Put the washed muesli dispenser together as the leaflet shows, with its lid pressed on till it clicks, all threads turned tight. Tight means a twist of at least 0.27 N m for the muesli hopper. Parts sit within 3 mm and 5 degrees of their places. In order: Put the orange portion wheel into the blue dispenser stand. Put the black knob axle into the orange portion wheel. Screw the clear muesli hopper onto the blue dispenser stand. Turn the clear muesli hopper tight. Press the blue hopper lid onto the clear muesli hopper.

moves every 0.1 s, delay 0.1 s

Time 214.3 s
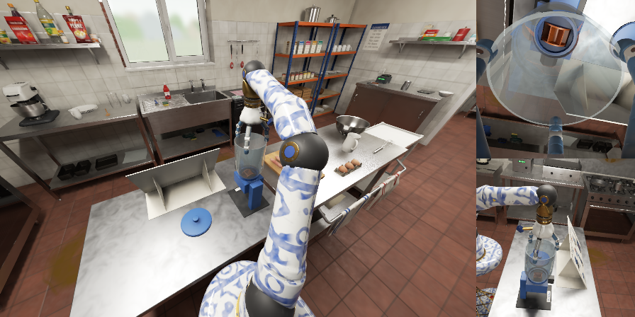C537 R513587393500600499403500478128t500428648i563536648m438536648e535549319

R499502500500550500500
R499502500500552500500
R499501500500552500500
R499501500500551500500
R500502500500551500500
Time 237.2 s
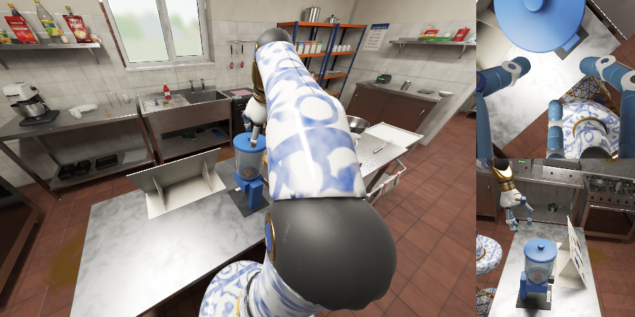C537 R516565365497593536568528432059t500462647i532518646m468519646e519535266

R501499497500500500500
hold
hold
hold
hold
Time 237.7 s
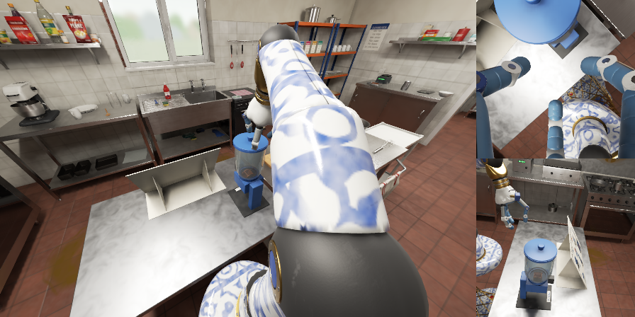C537 R516564361497593537567530432059t500462647i533519646m468519646e519535262

hold
hold
hold
hold
hold
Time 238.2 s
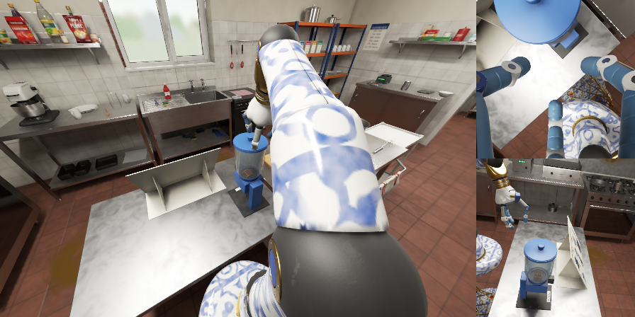C537 R516564361497593537567529432059t500462647i533519646m468519646e519535262

done
